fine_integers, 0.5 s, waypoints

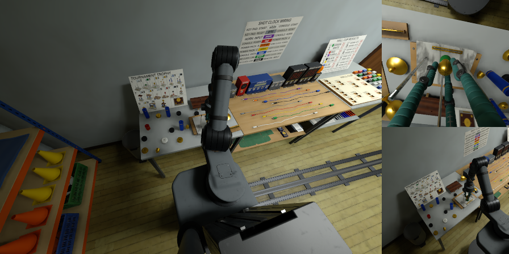R 506 -145 851, 0 0 -100, -77 64 0, 40. Base. Head -17 56. Camera 8 149 1613, 53 -16 -83, -29 -96 0
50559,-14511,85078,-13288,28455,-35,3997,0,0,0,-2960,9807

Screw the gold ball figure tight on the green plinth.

50563,-14506,85070,-2160,31354,-46,3418,0,-1,-2,-2966,9807
